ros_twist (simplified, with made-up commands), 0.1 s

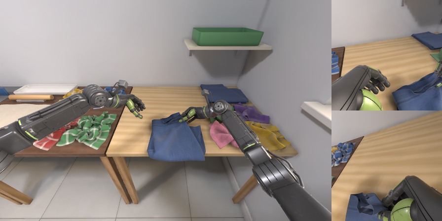R 632 -79 845, -21 82 -53, 95 5 -31, 0, tips 15 35 126, 23 51 126, 2 49 127, -13 47 122, -27 49 110. L 595 117 930, -1 -58 -82, -100 1 0, 50, tips 15 -14 124, 21 -79 125, 4 -79 125, -13 -80 121, -27 -82 110. Base. Head 0 38. Camera 110 0 1318, 79 0 -62, 0 -100 0

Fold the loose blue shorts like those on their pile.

right_twist: {linear: {x: -0.008, y: -0.014, z: -0.014}, angular: {x: 0.11, y: 0.48, z: -0.45}}
right_gripper: {position: 0.000}
right_thumb: {thumb_x: 0.000, thumb_y: 0.000, thumb_z: 0.000}
right_index: {index_x: 0.000, index_y: 0.000, index_z: 0.000}
right_middle: {middle_x: 0.000, middle_y: 0.000, middle_z: 0.000}
right_ring: {ring_x: 0.000, ring_y: 0.000, ring_z: 0.000}
right_little: {little_x: 0.000, little_y: 0.000, little_z: 0.000}
left_twist: {linear: {x: 0.000, y: 0.000, z: 0.000}, angular: {x: 0.00, y: 0.00, z: 0.00}}
left_gripper: {position: 0.049}
left_thumb: {thumb_x: 0.000, thumb_y: 0.000, thumb_z: 0.000}
left_index: {index_x: 0.000, index_y: 0.000, index_z: 0.000}
left_middle: {middle_x: 0.000, middle_y: 0.000, middle_z: 0.000}
left_ring: {ring_x: 0.000, ring_y: 0.000, ring_z: 0.000}
left_little: {little_x: 0.000, little_y: 0.000, little_z: 0.000}
cmd_vel: {linear: {x: 0.000, y: 0.000}, angular: {z: 0.00}}
head: {pan: 0.00, tilt: 0.00}
